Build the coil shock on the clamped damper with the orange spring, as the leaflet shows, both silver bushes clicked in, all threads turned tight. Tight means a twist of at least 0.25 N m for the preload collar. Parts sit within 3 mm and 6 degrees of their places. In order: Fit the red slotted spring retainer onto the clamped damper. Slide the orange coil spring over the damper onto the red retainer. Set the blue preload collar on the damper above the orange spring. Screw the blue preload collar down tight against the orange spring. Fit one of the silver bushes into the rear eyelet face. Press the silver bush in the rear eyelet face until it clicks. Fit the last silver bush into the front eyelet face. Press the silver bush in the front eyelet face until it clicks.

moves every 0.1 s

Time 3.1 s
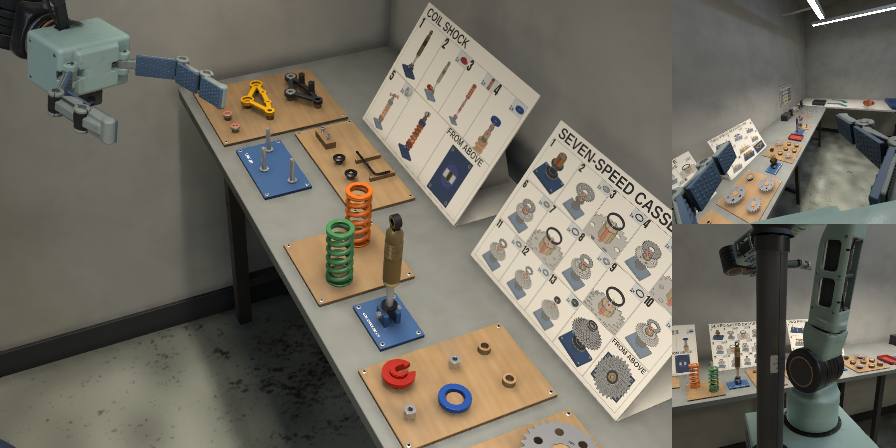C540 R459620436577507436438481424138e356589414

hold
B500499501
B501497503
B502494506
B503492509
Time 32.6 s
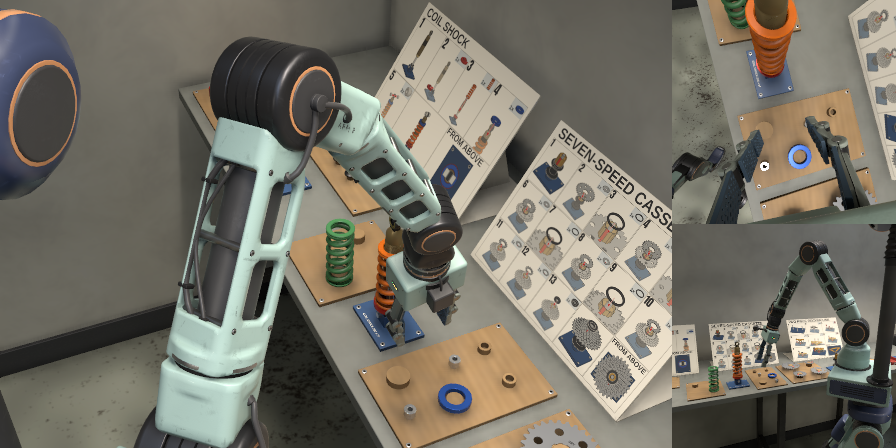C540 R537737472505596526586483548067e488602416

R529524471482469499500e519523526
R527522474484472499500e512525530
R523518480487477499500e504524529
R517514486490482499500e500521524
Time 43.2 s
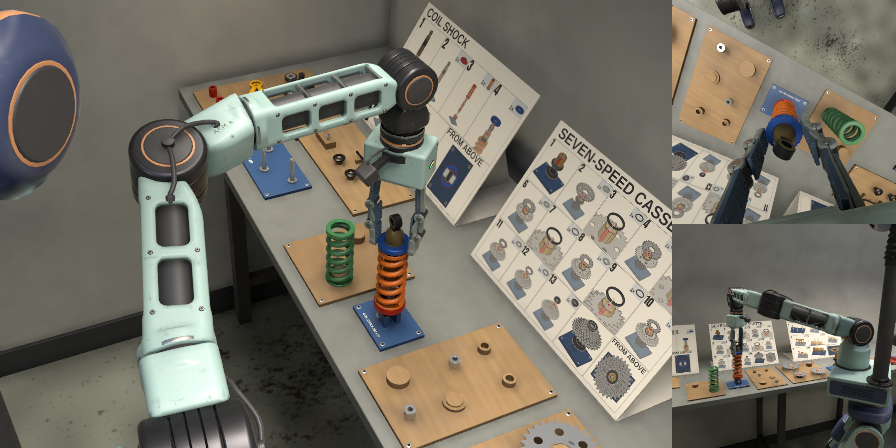C540 R525718505500600501408500539050e452653456

R501500500500500500511
hold
hold
hold
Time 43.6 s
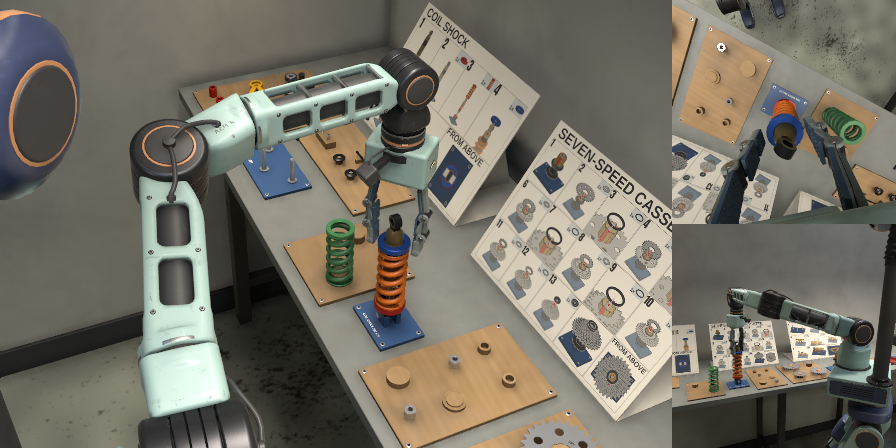C540 R526718505500600501408500539062e452653456

R499501500500492500500
R500502500500471500500
R500501500500452500500
R500500500500446500500
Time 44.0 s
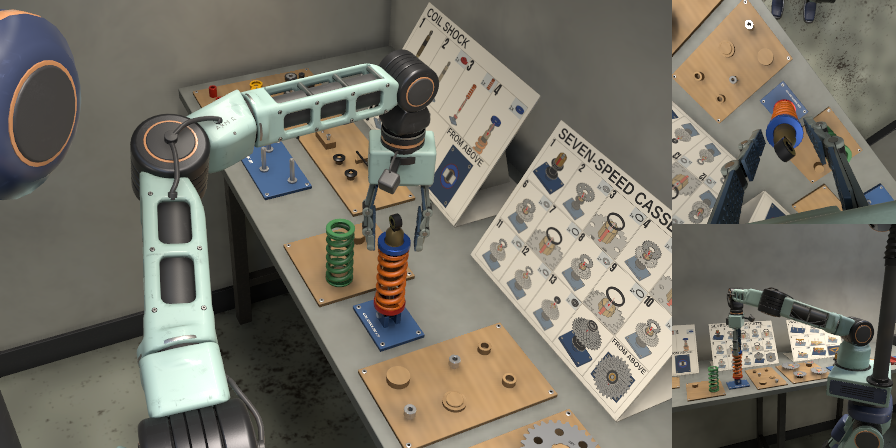C540 R525718505500600501401500490062e453651455

R500500500499446500500e502493498
R500500501500445500500
R500500500500445500500
R501499499500446500500
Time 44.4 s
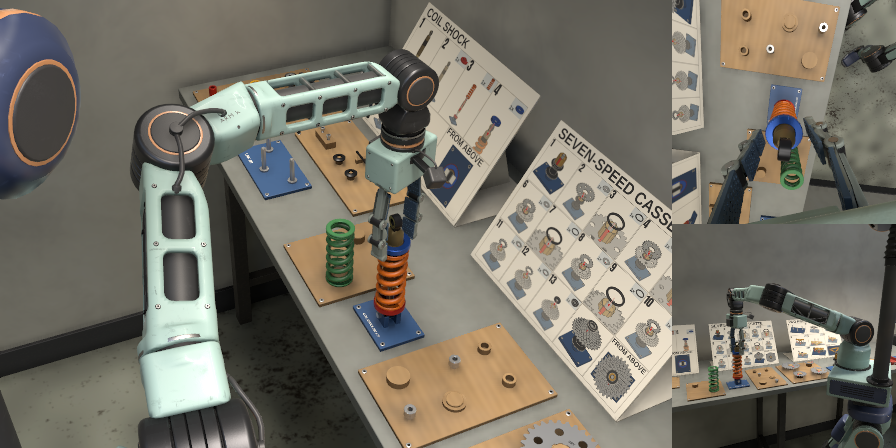C540 R525718505500600501441501419062e454646454

R501500500500446500500e503492497
R500500500500445500500
R499500500500444500500
R500499500500445500500
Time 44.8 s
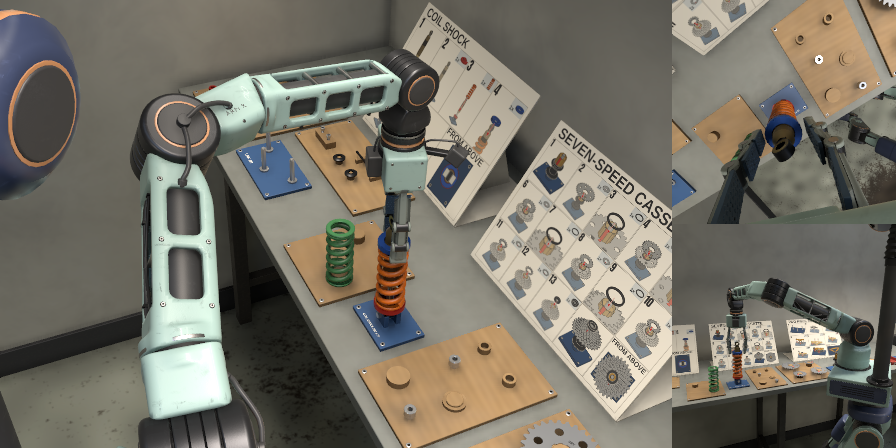C540 R525718505500600501520501402062e456642452

R500500500500446500500
R500500500500445500500
R500500500500446500500e505490496
R501499500500446500500
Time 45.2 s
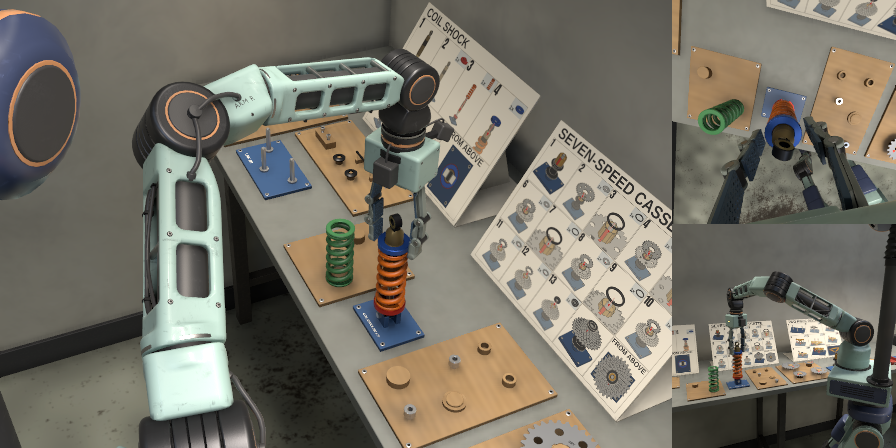C540 R526718505500600501586500449062e458636450

R500500500500445500500
R500500500500445500500
R500500500500445500500
R500499500500446500500e508490494
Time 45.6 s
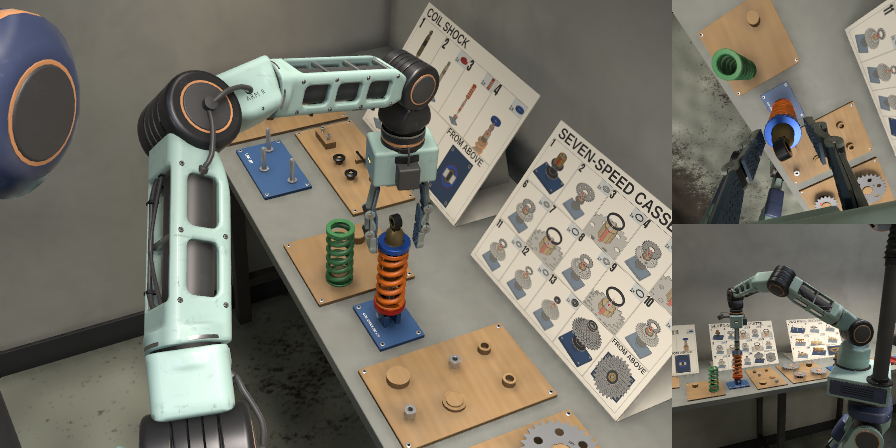C540 R526718505501600501595499530062e461631447

R500499500500445501500
R500500500500445501500
R501500500500445500500
R500500500500445500500
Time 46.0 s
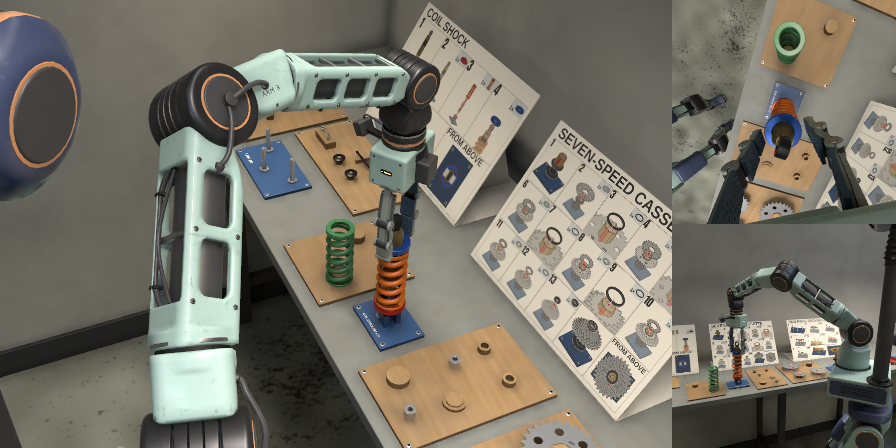C540 R526718505500600501542499591062e466626444

R500499500500446500500e508491494
R501499500500445500500
R500500500500453500500
R500500500500476500500
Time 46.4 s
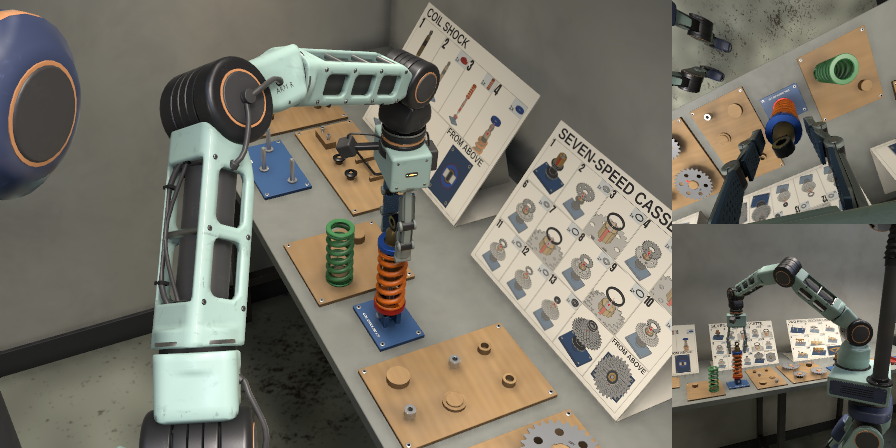C540 R526718505501600501471499596062e470622442

hold
hold
R500500500500500500477
hold
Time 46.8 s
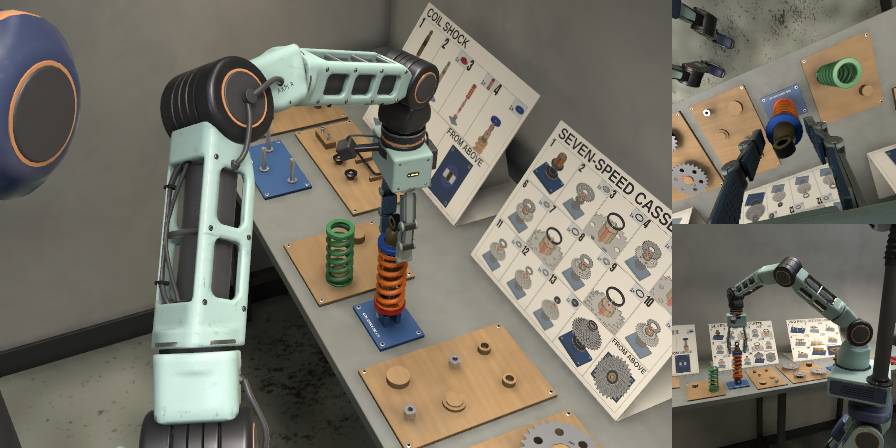C540 R526718505501600501469500595060e470622442

hold
hold
hold
hold
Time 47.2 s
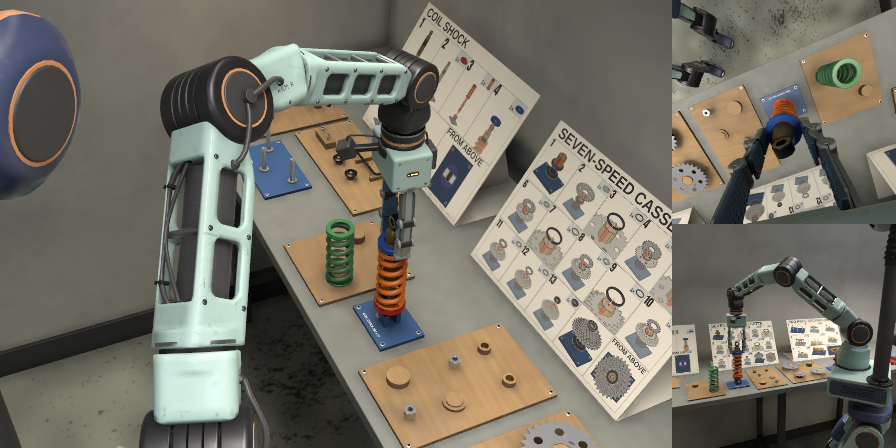C540 R526718505501600501469499595049e470622441

R500500499500509500500
R500500499500530500500
R500500499500548500500
R500500500500554500500
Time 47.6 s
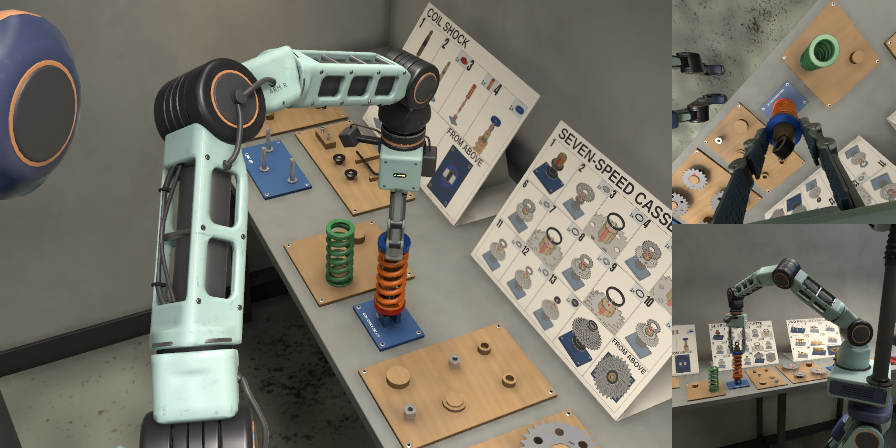C540 R526718505500600501520499598049e468624443

R500500500500555500500
R500500500500554500500e488512508
R500500500500556500500
R501500501500555500500
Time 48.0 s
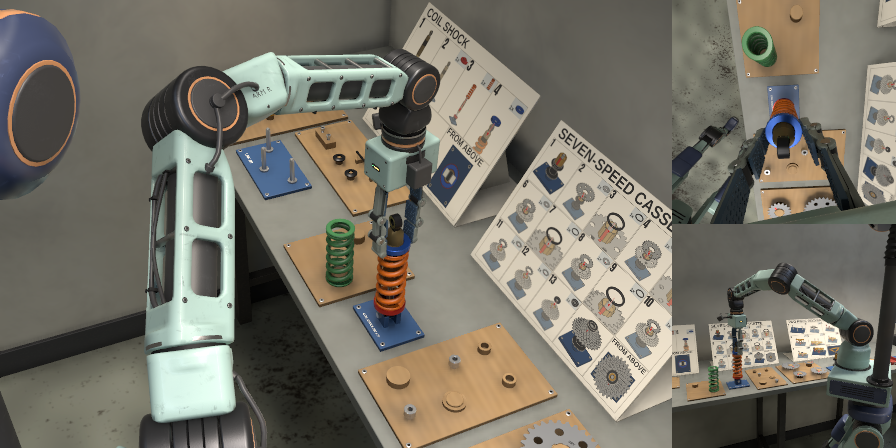C540 R526718505500600501586500551049e463629446

R501500501500555500500
R501500501500554499500
R501500501500555499500
R502500501500555500500
